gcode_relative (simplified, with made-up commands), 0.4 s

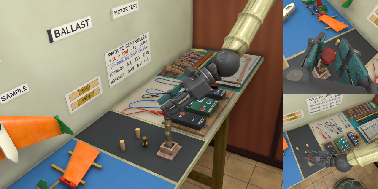R 533 428 1059, 41 74 -53, 87 -49 0, 32. Camera -6 927 1518, 70 -52 -49, -63 -77 -8

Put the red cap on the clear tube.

G91 G1 X0.2 Y-1.0 Z-5.8 A0.0 B0.0 C0.0 S30.9
